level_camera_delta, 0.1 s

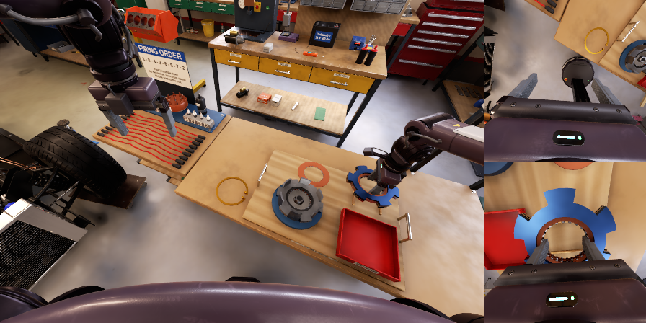R 494 590 349, -1 100 -1, 42 1 91, 67. L -229 289 325, 0 100 0, 100 0 -3, 110. Base. Camera 694, 0 78 62, 100 0 0

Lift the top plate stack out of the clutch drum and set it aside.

R526519504500500499506 L499500500500500500500 B500500500
